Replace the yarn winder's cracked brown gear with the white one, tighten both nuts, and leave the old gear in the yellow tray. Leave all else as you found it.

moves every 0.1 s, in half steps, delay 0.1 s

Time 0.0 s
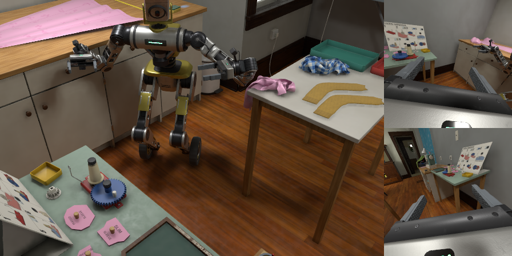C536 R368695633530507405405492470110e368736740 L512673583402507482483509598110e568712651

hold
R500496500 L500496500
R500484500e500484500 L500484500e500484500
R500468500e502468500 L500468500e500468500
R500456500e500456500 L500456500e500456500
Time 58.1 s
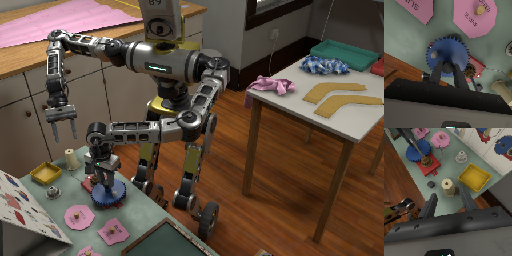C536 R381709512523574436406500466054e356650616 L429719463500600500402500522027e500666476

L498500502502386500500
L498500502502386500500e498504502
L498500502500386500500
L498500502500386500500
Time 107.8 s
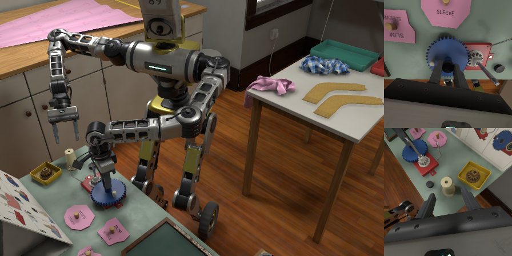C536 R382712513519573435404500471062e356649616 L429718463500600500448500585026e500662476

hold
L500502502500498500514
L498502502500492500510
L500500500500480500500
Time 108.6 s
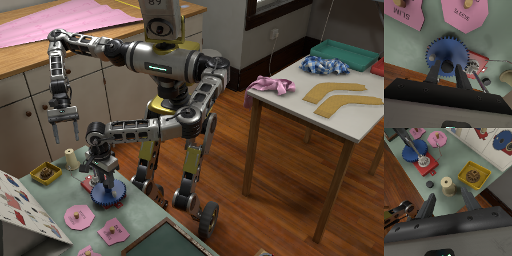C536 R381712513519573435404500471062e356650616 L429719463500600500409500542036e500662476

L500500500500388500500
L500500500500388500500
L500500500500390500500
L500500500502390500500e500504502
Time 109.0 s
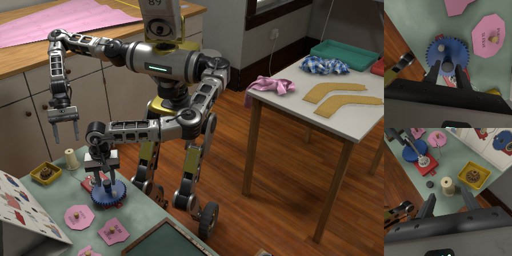C536 R381712513519573435404500471062e356650616 L429718463500600500407500463036e500664476

L500500500500390500500
L500500500500390500500
L500502502500390500500
L500500500500388500500e500502500
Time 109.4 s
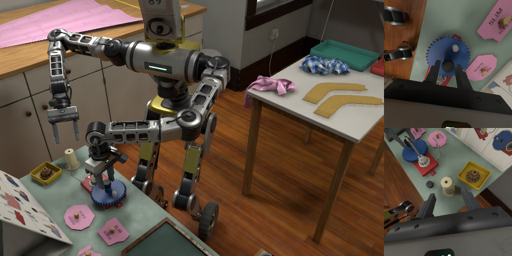C536 R381712513519573435404500471062e356649616 L429719463500600500463500407036e500666477

L500500500500388500500
L500500498500390500500
L500500500502390500500
L500500500500390500500
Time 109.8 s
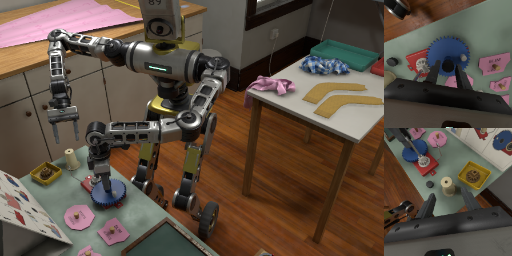C536 R382712513519573435404500471062e356649616 L429719463500600500543500410036e499667477

L500500500500390500500e500506502
L500500500500390500500
L500500500500388500500
L500500502500390500500
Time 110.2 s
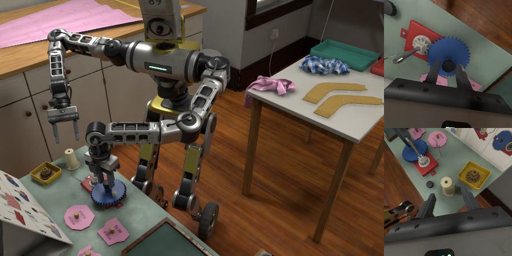C536 R381712513519573435404500471062e356649616 L429719463500600500595500470036e499669478

L500500500500390500500e500508502
L500500500500394500500
L500500500500424500500
L500500500500458500464
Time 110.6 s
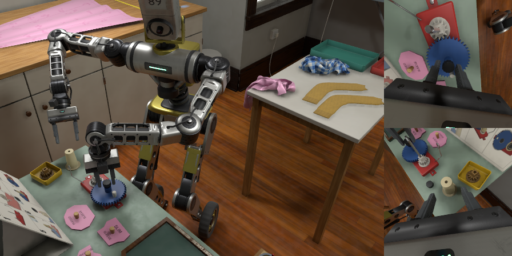C536 R382712513519573435404500471062e356650616 L429719463500600500592500539036e499671478

L500500500500486502500
L500500500500512500500
L498500500500554500500
L498500500500592502500
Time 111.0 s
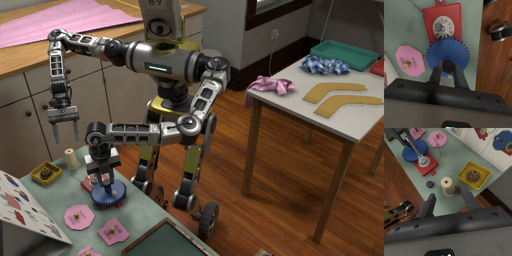C536 R382712513519573435404500471062e356650616 L429719463501600500595499530027e499671478

L498500500500610502500e504484494
L498500500498614500500
L498500500500614502500
L498500500500616502500
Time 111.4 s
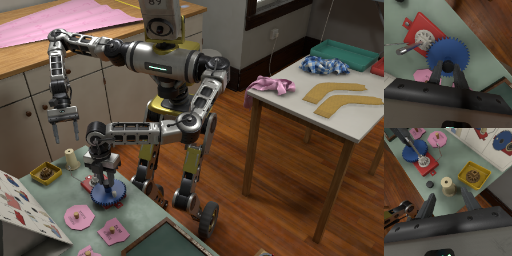C536 R382712513519573435404500471062e356649616 L429719463500600500587500451027e499668477

L498500500500614500500
L498500500500614500500
L496502500500614502500e502486496
L496502500500614502500
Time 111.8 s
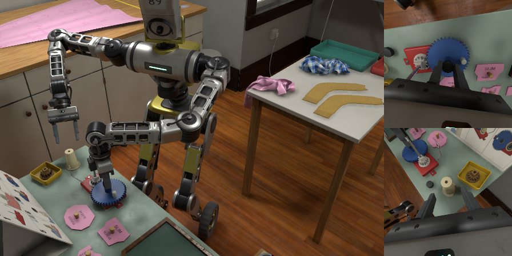C536 R382712513519573435404500471062e356649616 L429719463500600500522500402027e500666477

L496502500500614502500
L496502500500614500500
L496502500500614500500
L496502500500614502500
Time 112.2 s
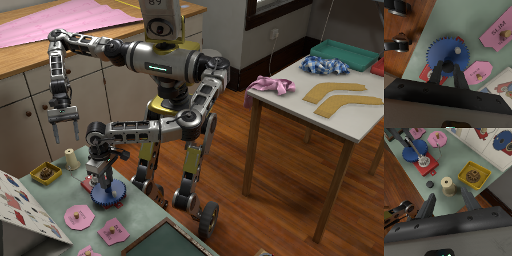C536 R382712513519573435404500471062e356649616 L429719463501600500443500418027e499665476

L498502502500614502500e504488496
L498502502500616500500
L498502502500616500500
L498502502502614500500
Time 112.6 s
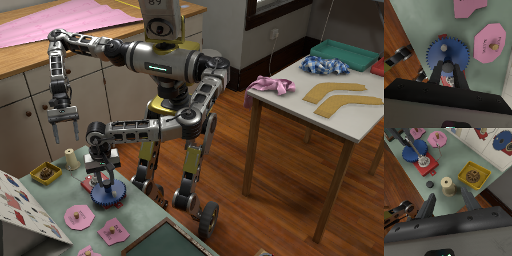C536 R381712513519573435404500471062e356649616 L429719463500600500401500488027e500663476

L498502502500612500500
L498502502500614500500
L498502502500614500500e496488498
L498502502500606500500
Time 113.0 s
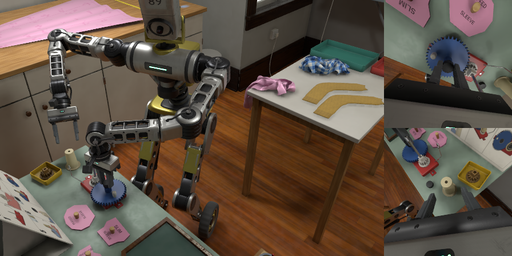C536 R382712513519573435404500471062e356650616 L429719463500600500425500566027e500662476

L498502502500568500500
hold
hold
hold
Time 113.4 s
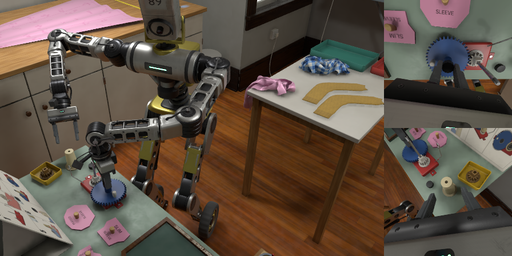C536 R382712513519573435404500471062e356650616 L429719463500600500447500585027e500661476

L498502502500494500515
L498502502500480500509
L500500500500444500500
L502498498500408500500
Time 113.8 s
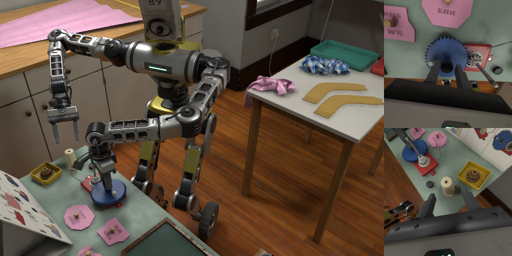C536 R381712513519573435404500471062e356650616 L428719463500600500432500574036e500662476

L502500498500392500500
L500502500500390500500e500506502
L500500500500390500500
L500500500500388500500
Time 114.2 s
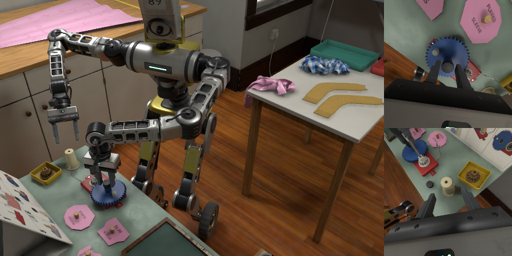C536 R381711513519573435404500471062e356649616 L429719463500600500400500503036e500663476

L500502500502388500500e500502500
L500500500500390500500
L500498500500390500500
L500500500500388500500
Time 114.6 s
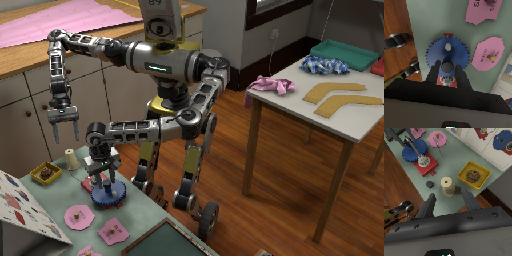C536 R382712513519573435404500471062e356649616 L429719463500600500430500429036e500664476

L500502500500388500500
L500500500500390500500e500506502
L500498500500390500500
L500500500502388500500
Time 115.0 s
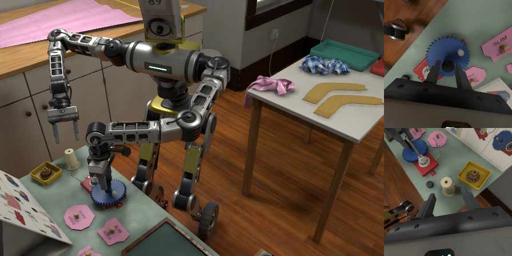C536 R381711513519573435404500471062e356649616 L429719463500600500504500400036e500666477

L500502500502388500500e500508502
L500500500500390500500
L500500500500390500500
L500500502500390500500
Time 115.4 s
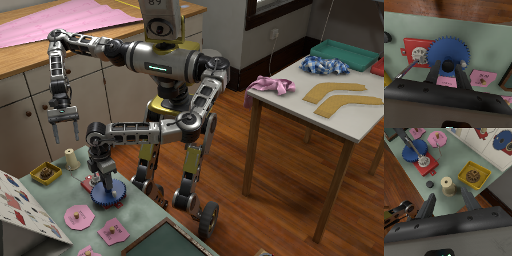C536 R382712513519573435404500471062e356649616 L429719463500600500576500435036e499668477

L500500500500388500500e498506502
L498500500500388500500
L500500500500390500500
L500500502500390500500
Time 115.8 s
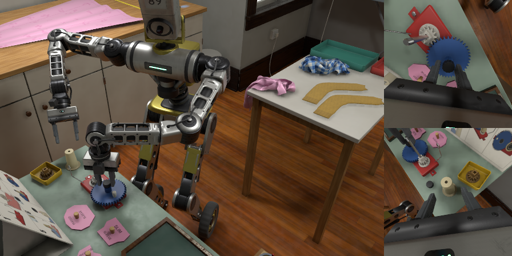C536 R381712513519573435404500471062e356649616 L429719463500600500599500511036e499670478

L500500500500390500500e500512504
L500500500500388500500
L500500498500388500500
L500500500500394500500e500508504
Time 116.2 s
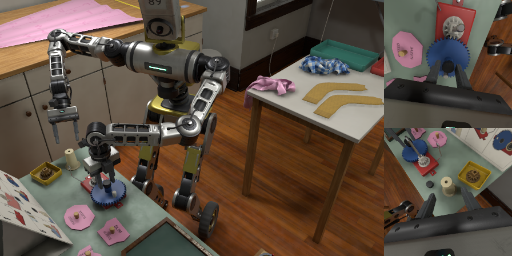C536 R382712513519573435404500471062e356649616 L429719463500600500560500580036e498673479

L500502500500424500500
L500500500500458500464
L500500500500486500500
L500500500500510500500
